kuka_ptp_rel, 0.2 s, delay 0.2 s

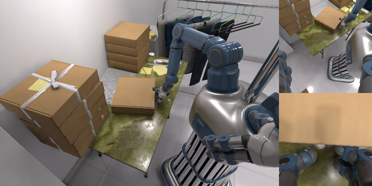R joints 90 67 17 115 -5 -32 30, 202 -458 35, 34 -16 -93, -44 -90 0, 27, tips 0 -25 116, 15 24 117, -15 24 117. L joints -6 0 -21 107 28 79 -11, 369 190 625, 5 -75 -67, -98 -15 10, 115, tips 0 72 116, 15 -71 117, -15 -71 117. Torso joints 357. Camera 634 289 931, -25 -67 -70, -93 37 -2

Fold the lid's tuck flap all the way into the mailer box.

R: PTP_REL {A1 -0.01, A2 0.08, A3 0.00, A4 -0.07, A5 -0.01, A6 0.00, A7 -0.01}
R: GRIP(26.5)
